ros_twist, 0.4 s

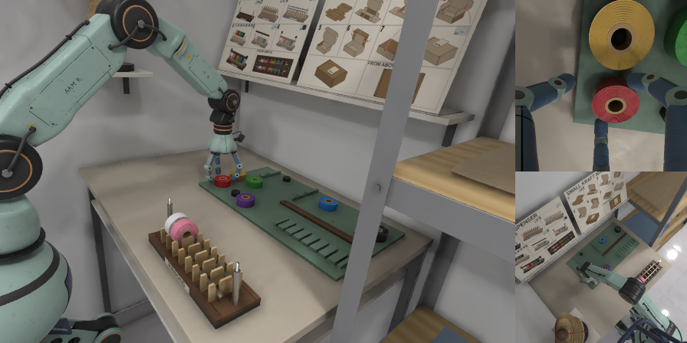R 520 90 34, 1 0 -100, -29 -96 0, 67, tips 0 -41 147, 36 20 147, -36 21 146. Base. Camera -11 -727 450, 60 71 -37, 78 -62 8

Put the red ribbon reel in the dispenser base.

twist: {linear: {x: 0.001, y: -0.002, z: -0.011}, angular: {x: 0.00, y: 0.00, z: 0.00}}
gripper: {position: 0.046}
thumb: {thumb_x: 0.000, thumb_y: 0.026, thumb_z: -0.007}
index: {index_x: -0.032, index_y: -0.016, index_z: -0.010}
middle: {middle_x: 0.030, middle_y: -0.018, middle_z: -0.009}
cmd_vel: {linear: {x: 0.000, y: 0.000}, angular: {z: 0.000}}
